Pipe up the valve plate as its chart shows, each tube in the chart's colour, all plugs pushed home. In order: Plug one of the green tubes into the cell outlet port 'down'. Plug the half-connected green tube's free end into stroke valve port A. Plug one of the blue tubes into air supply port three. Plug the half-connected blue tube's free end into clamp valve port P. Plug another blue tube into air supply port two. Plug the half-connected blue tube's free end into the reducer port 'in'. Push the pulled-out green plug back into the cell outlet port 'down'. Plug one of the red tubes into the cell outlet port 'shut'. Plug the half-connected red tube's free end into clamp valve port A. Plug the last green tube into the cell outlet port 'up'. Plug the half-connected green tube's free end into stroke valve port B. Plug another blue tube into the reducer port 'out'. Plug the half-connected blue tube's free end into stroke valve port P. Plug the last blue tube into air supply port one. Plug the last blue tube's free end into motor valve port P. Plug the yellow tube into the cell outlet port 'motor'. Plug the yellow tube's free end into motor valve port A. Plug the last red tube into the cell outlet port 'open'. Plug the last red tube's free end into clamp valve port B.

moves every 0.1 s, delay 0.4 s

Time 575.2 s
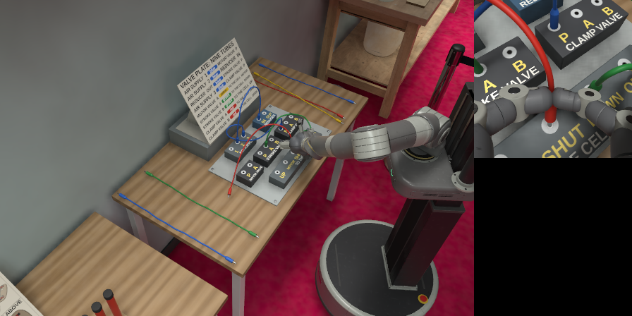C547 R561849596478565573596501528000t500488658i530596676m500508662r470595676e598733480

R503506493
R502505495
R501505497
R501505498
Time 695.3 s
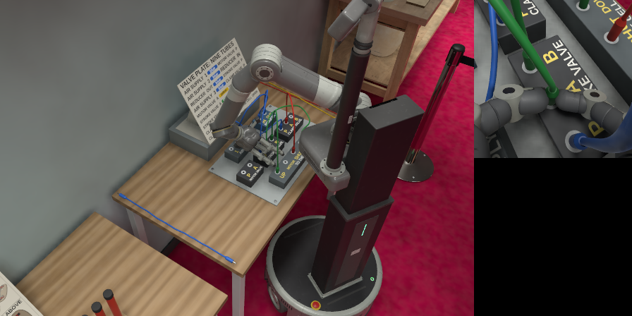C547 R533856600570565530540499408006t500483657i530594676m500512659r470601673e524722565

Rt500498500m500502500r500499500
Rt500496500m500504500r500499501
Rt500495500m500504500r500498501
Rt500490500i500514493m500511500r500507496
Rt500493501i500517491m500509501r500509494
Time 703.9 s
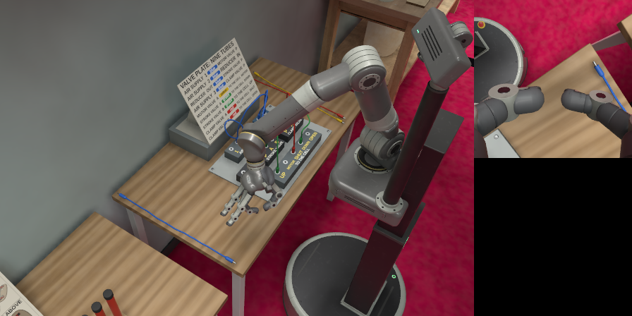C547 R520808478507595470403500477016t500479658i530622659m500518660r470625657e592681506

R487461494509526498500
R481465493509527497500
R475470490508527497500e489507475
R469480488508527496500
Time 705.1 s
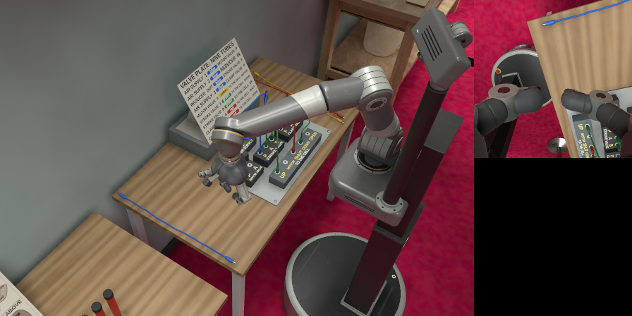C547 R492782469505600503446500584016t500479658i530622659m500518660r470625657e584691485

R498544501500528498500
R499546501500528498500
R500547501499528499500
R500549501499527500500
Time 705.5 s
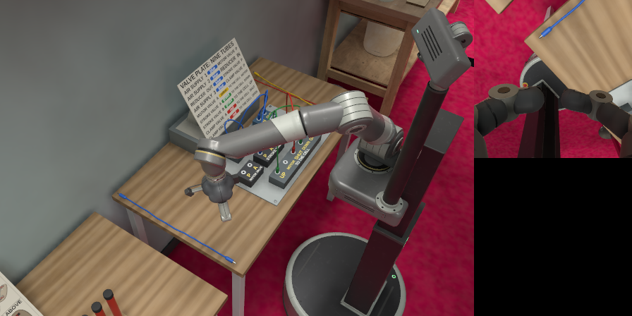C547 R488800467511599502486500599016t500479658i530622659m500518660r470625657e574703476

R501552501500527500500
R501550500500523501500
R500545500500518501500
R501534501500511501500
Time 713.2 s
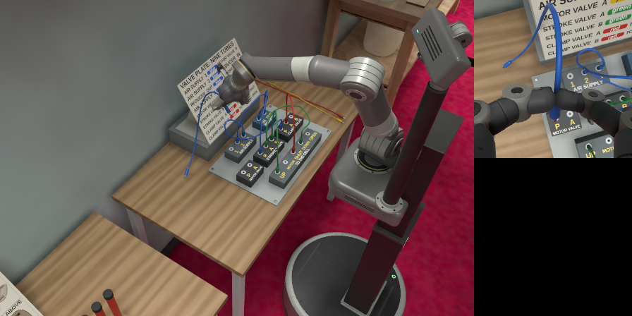C547 R488779584467584544579499561000t500490658i530594676m500511661r470594676e583687497

R501562510505500504500m500471479
R501564502502500502500
R501564500e463528516
R500564499
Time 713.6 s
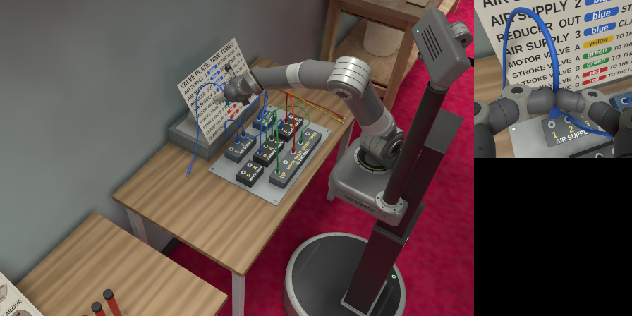C547 R488794603457569558580500560000t500490659i530594676m500511661r470594676e571692504

R499559498
R500551499
R501539499
R501527499
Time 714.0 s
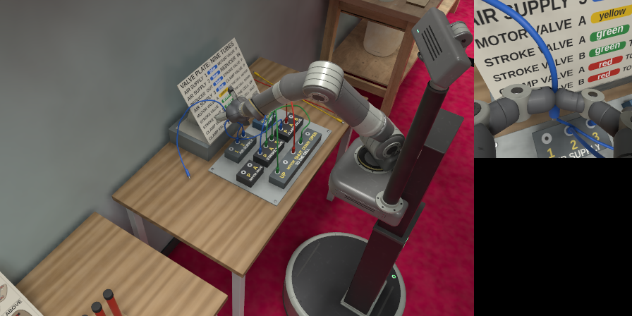C547 R488822605455566561580500559000t500490659i530594676m500511661r470594676e555704511

R500515499
hold
R499502500
hold
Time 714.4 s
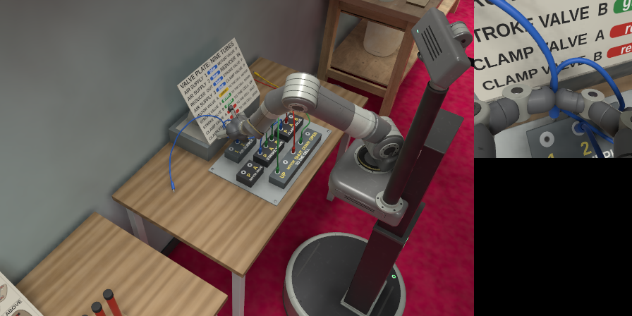C547 R489842605456566561580499559000t500490659i530594676m500511661r470597675e546715515

hold
hold
hold
hold
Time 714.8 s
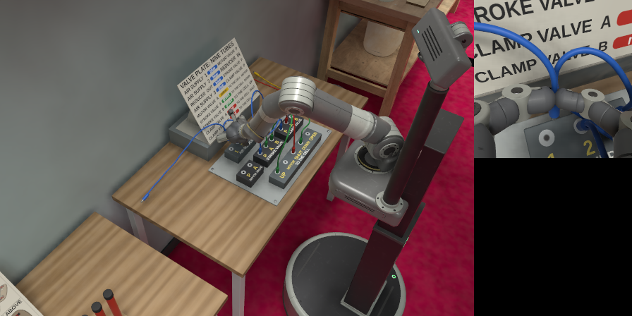C547 R489844605456566561580499559000t500490659i530594676m500511661r470598674e545716515

hold
hold
hold
hold
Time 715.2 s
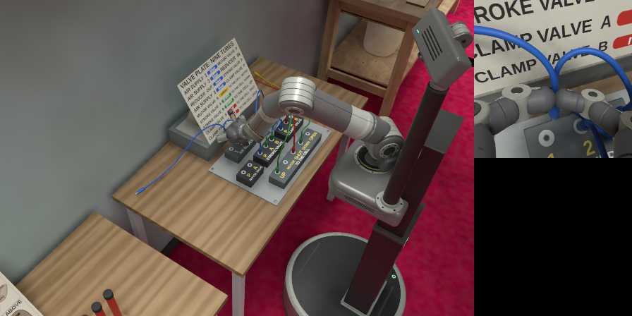C547 R489844605456566561580499559000t500490659i530594676m500511661r470598674e545716515

R500505493499500502500
R502508486499500503500
R503511486
R503511491
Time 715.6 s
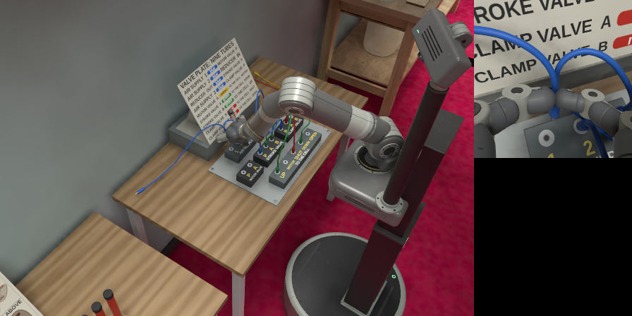C547 R489844605456566561580499559000t500490659i530594676m500511661r470598674e545716515

R503511495499500501500
R502509496e496506500
R502509498e496506500
R502509498e497505502
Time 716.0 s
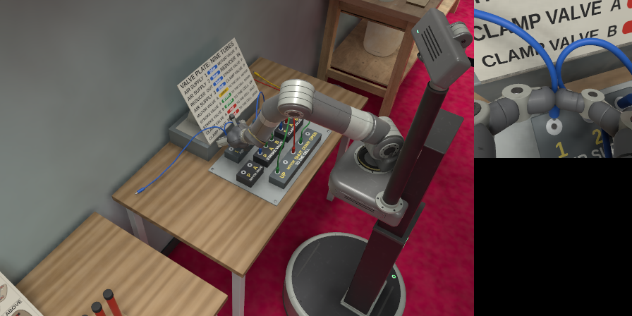C547 R490848600455565561580501560000t500490659i530594676m500511661r470595676e544718513

R504508496e499502502
R507507494e500500501
R508507493
R508508492
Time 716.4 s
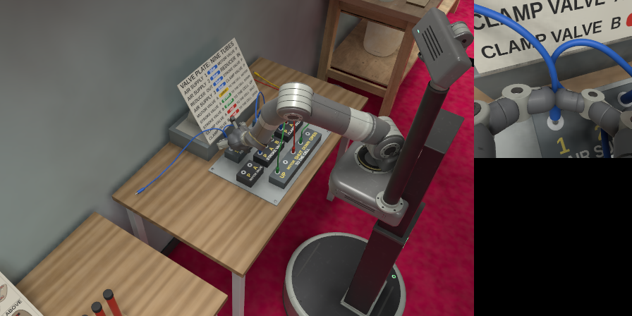C547 R490849599454565561580500560000t500490659i530594676m500511661r470595676e543719511

R508508492
R508508492
R508509493
R508510494
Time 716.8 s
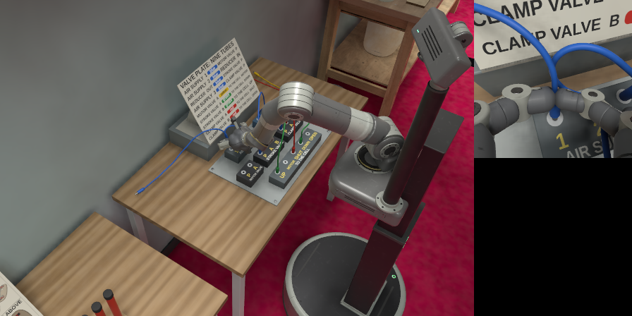C547 R491848598454565560580501561000t500490658i530595676m500511661r470595676e544718511

hold
hold
hold
hold
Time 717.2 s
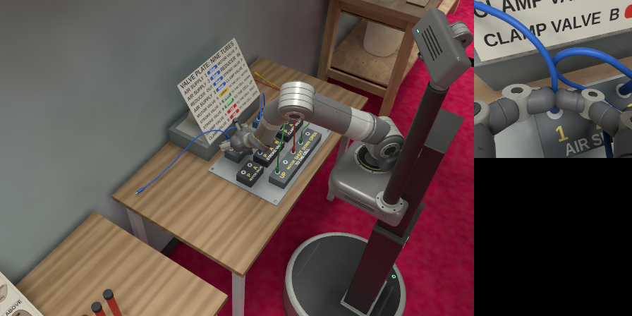C547 R492849597453565560579500561000t500490658i530595676m500511661r470594676e544718511

hold
hold
hold
hold
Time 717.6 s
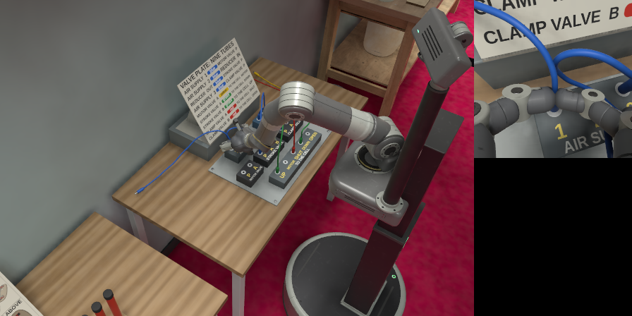C547 R493849596453565560579500562000t500490658i530595676m500511661r470594676e544718511

hold
R503510497
R503511497
R503513497
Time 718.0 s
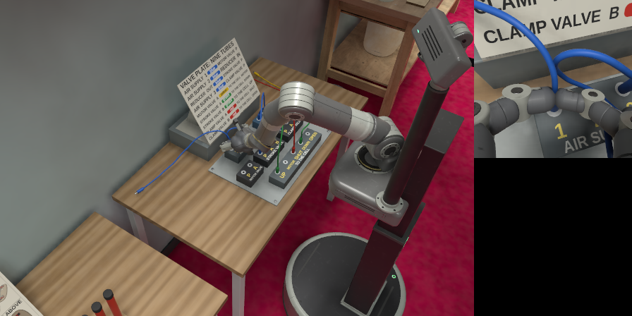C547 R493849596453565560579500562000t500490658i530595676m500511661r470594676e544718511

R504515497
R504516497
R504518497
hold
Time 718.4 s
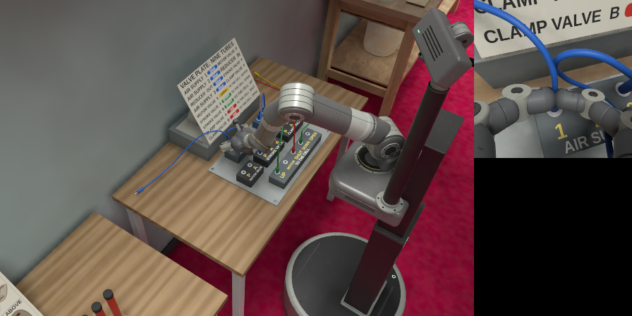C547 R492849596453565560579500562000t500490658i530595676m500511661r470595676e544718510

hold
R504515498
R504513498
hold
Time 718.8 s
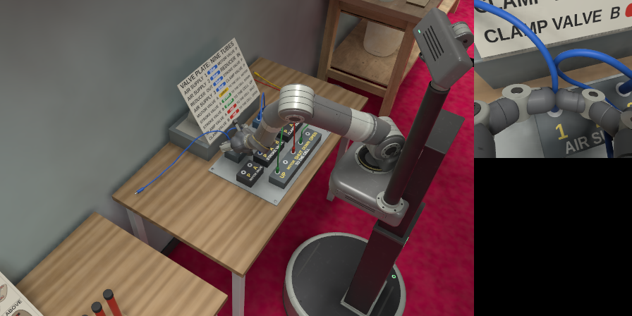C547 R492849596454565561579499561000t500490658i530595676m500511660r470595676e543719510

R504515497
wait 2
R502514499
R500514500
R500514498
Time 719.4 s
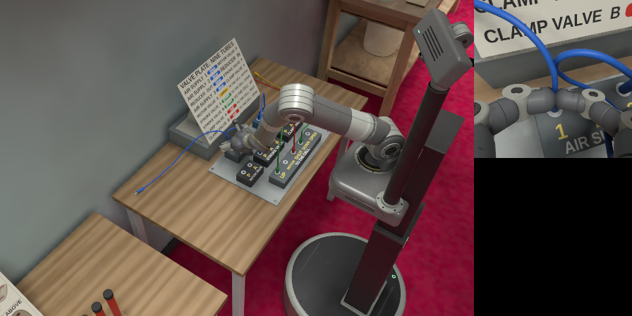C547 R492849596454565560579499561000t500490658i530595676m500511661r470595676e544719510

R501514497
R502514496
R503514495
R505514496
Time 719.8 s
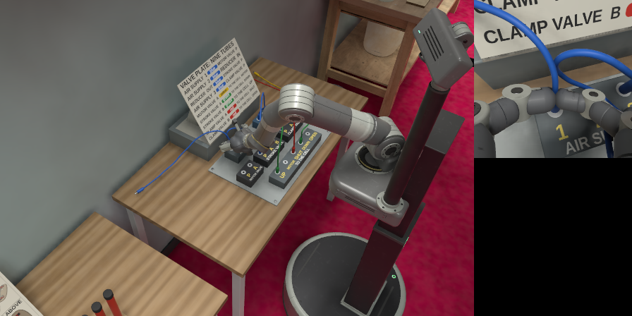C547 R492849596454565561579499561000t500491658i530595676m500512660r470596676e544719510

R506514497
R506514498
R505514500
R504514500
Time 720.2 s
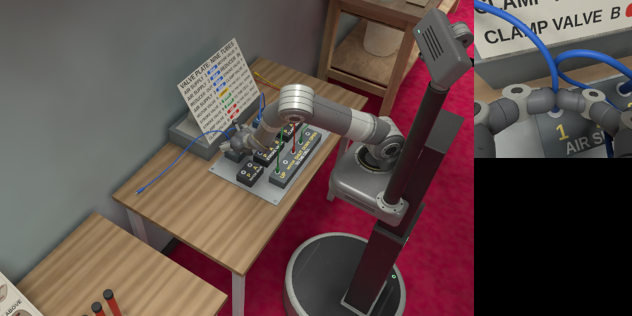C547 R492849596454565561579499561000t500490658i530595676m500512661r470596675e544719510

R502514501
R501514500
R501514499
R502514498
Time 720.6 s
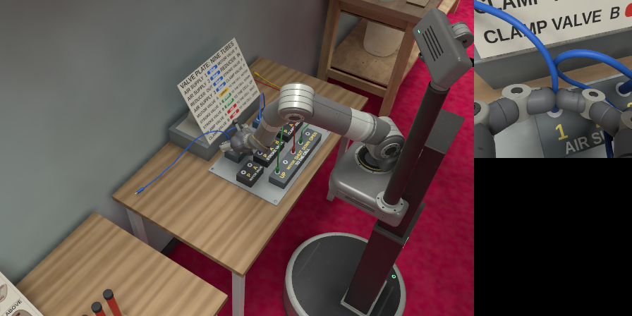C547 R492849596454565560579499561000t500490658i530595676m500512661r470595676e544719510

R503514498
hold
R503514498
hold
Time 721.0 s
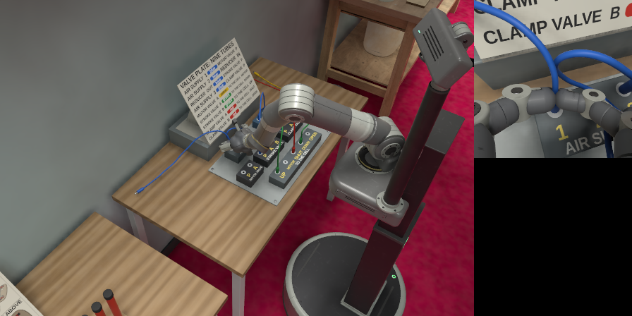C547 R492849596454565561579499561000t500490658i530595676m500512661r470596676e544719510

hold
R505513497
R506513495
hold
R505515496
hold
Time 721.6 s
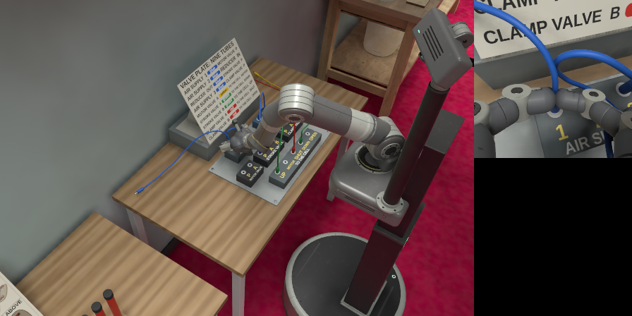C547 R492849596454565561579499561000t500490658i530595676m500512661r470596676e544719510

hold
R503516498
R501516498
R501516497
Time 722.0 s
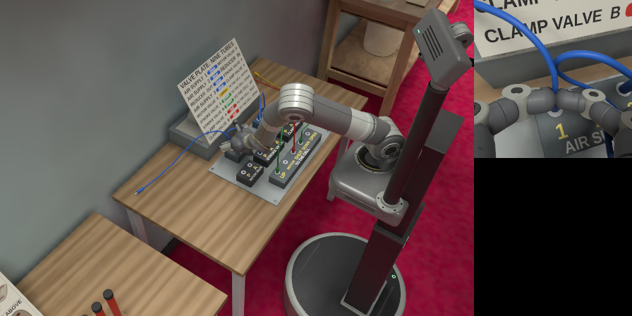C547 R492849596453565560579499562000t500490658i530595676m500512661r470596676e544719510

R502516495
R503516493e495508499
R505516493e495508499
R506516494
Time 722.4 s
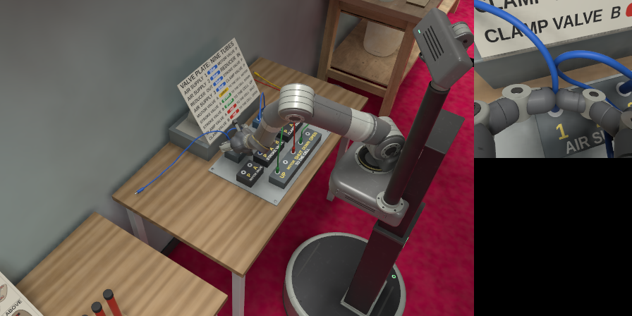C547 R492849596454565561579499561000t500491658i530595676m500512661r470596675e544719510

R508516495
R507516497
R506516499
R504515500
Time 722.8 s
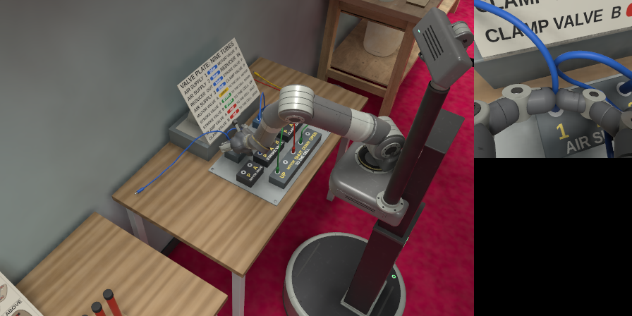C547 R492849596453564561579499562000t500490658i530595676m500512661r470596675e543719509

R503515501
R501515499
R500515498
R502515497
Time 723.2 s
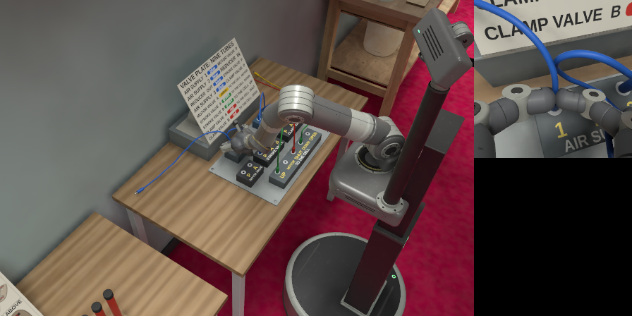C547 R493850596454565561579498562000t500490658i530595676m500512661r470595676e543719509

R503515497
R504515497
hold
hold
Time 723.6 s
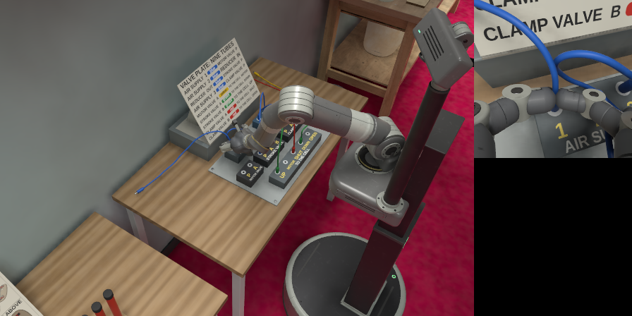C547 R492850596454565561579498561000t500490658i530595676m500512661r470595676e543720509

R503511497496504502500
R504508497497506502500
R504507497498511502500
R504506497498516501500
R503505496499518501500
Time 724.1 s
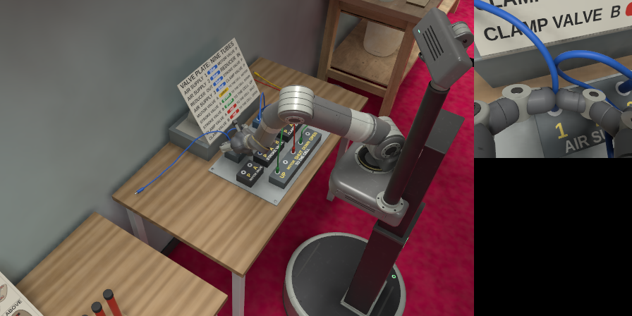C547 R493850596455565561579498561000t500490658i530595676m500512661r470595676e544719508

R503506495500517501500i500501500
R503506494500517500500
R503506494499516500500
R501506494500514501500
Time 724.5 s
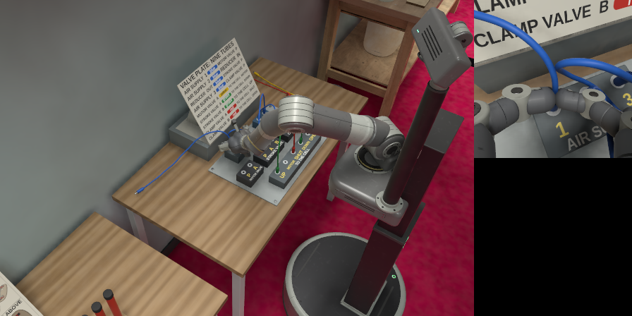C547 R493849597465566567588498548000t500490658i530593677m500512661r470595676e543726496

R500505497501513500500e510571458
R500504497500512499500e508557474
R500504498500510500500
hold
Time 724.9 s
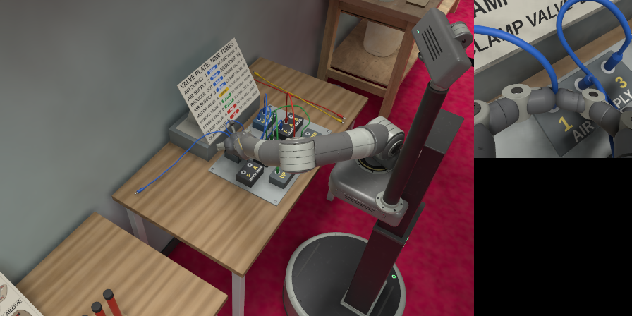C547 R494850596479566573596497529000t500490658i530594676m500512661r470595676e545749473

hold
R501503498500501500500
hold
hold
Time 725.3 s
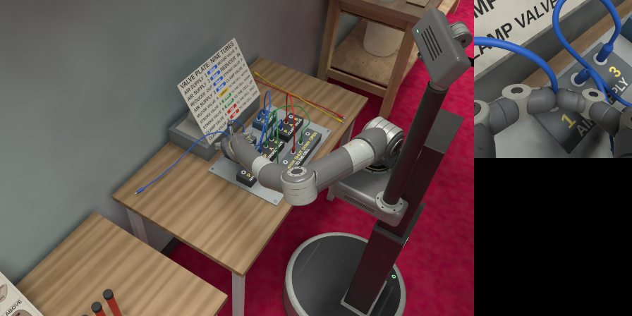C547 R494850596489565575598497518000t500490658i530594676m500512661r470594676e547765466

hold
R500505498
R500507498
R501509498
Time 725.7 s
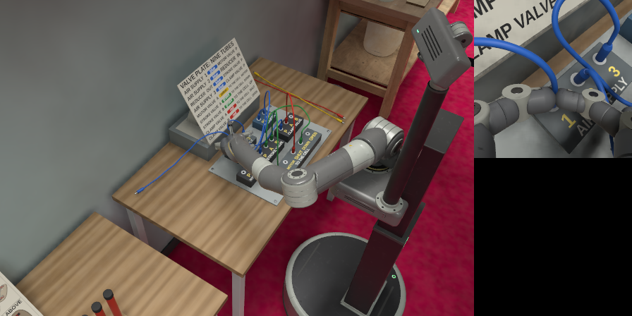C547 R494850596489565575598496517000t500490658i530594676m500512661r470594676e547766465

R501510498
R501511498
R501513498
hold
hold
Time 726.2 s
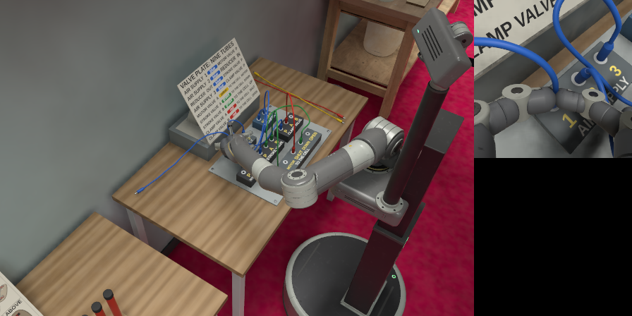C547 R493851596489565575598497517000t500490658i530594676m500512661r470594676e547767465

R501508498
R502504498t500517488i500501500m500471480r500501500
R501503498t500511492i500508496m500479486r500508496
R501503498t500499497i500519489m500494494r500520489
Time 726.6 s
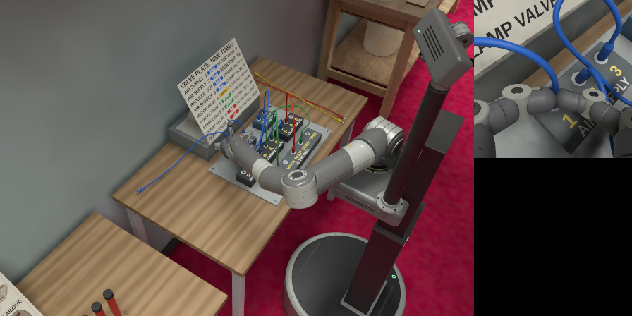C547 R493851596489565576598497517000t500491658i530594676m500512661r470594676e547767465

Rt500490499i500522487m500506499r500523486
Rt500489500i500520487m500508499r500521485
Rt500488501i500515489m500509500r500519484
Rt500492502m500508501r500516486
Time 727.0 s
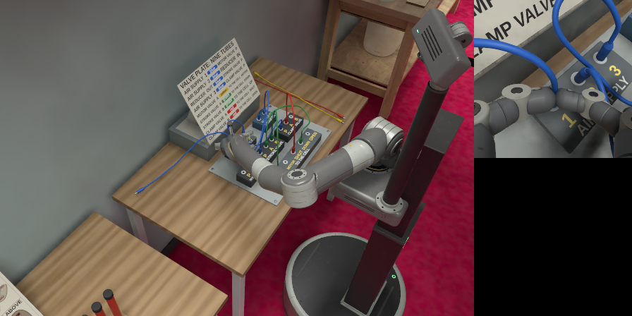C547 R494851596489565575598496517000t500490658i530601673m500511661r470601673e547766465

Rt500497501r500510491
Rt500501500m500504501r500508492
Rm500503501r500508492
Rt500501500r500508492
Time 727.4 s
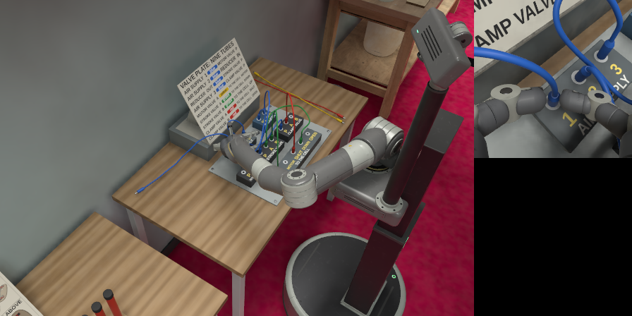C547 R493851595489565575598496518017t500479657i530623658m500518659r470623658e547766466

Rm500502501r500508492
Rm500501501
Rr500507493
Rr500506494
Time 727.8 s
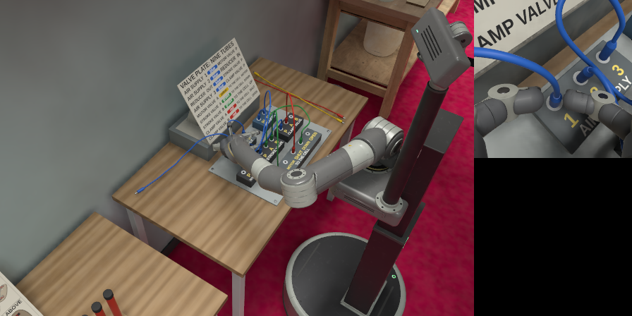C547 R493851595488565575598497518018t500479657i530625657m500520660r470626656e547766466

Rm500500501r500506495
R502499498
R500497496m500500501r500505495
R497495493r500506494
R494493491500502501500r500505495
R490491487500502502500
R483487480499501502500
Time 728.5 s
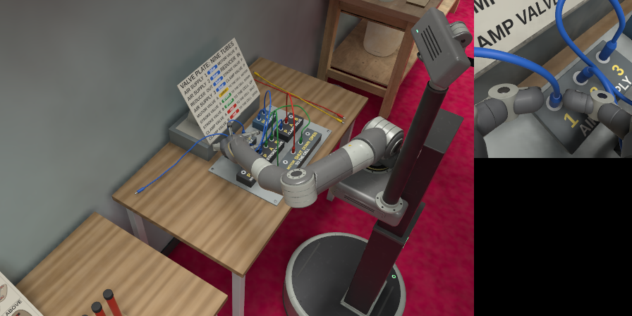C547 R493851595489565575598496518017t500479658i530625657m500519660r470626656e547766465

R477483473499501502500m500498499r500503497
R473481468500502502500m500498499r500501499
R473481467500501502500r500499501
R477484471r500498502
